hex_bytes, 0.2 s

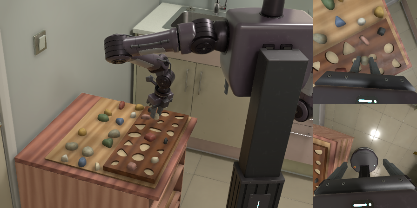R 428 932 1731, 0 100 0, 100 0 10, 110. L 53 1027 1655, -15 97 19, 78 -1 63, 26. Base. Camera 1915, 3 51 86, 100 -5 0

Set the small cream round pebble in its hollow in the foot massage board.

8008008008008008000006AD9C27AB800800800CEF800800800
